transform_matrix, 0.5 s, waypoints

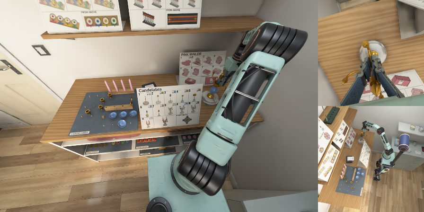R 516 -386 217, 0 0 -100, 0 100 0, 7. Base. Head -7 53. Camera -6 126 715, 60 -7 -80, -11 -99 0
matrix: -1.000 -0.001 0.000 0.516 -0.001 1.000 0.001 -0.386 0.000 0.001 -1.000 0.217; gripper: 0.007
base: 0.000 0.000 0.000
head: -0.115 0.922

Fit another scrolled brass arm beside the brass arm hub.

matrix: -1.000 -0.002 0.000 0.517 -0.002 1.000 0.000 -0.386 0.000 0.000 -1.000 0.207; gripper: 0.000
